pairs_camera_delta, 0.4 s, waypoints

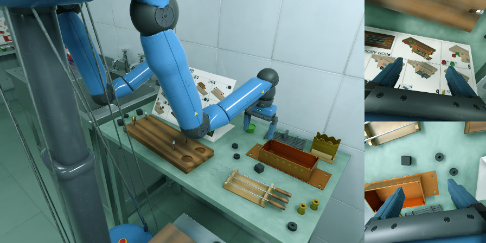R 302 40 1033, 0 86 51, -75 -34 57, 94. L -41 -125 1283, 14 76 64, -75 -34 57, 94. Base. Camera 704, 0 -86 -51

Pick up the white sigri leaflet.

R: position x=-1 y=-1 z=-1 rotation rx=+0.1 ry=+0.1 rz=-0.1 | L: position x=-1 y=+0 z=+0 rotation rx=+0.0 ry=+0.0 rz=-0.1 | base forward=+16 left=-11 turn_left=+0.7
